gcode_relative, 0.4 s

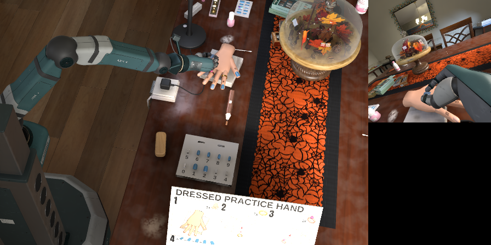R 446 -656 120, 82 -32 -47, -38 -92 -3, 2, tips 15 34 124, 16 59 125, 7 44 72. Base. Camera -926 -656 1615, 58 4 -81, 10 -99 2

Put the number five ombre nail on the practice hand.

G91 G1 X-66.6 Y18.8 Z-2.3 A-0.1 B-0.1 C-4.2 S0.2
